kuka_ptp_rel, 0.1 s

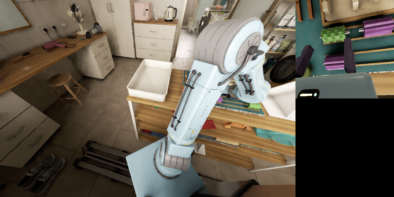R joints 35 17 -58 125 71 56 51, 203 -452 82, 58 -47 -67, -63 -78 0, 66. Torso joints 328. Base. Camera 11 151 493, 60 -28 -75, -43 -91 0

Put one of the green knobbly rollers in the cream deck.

PTP_REL {A1 0.36, A2 1.17, A3 0.56, A4 -0.25, A5 1.21, A6 0.39, A7 -0.78}
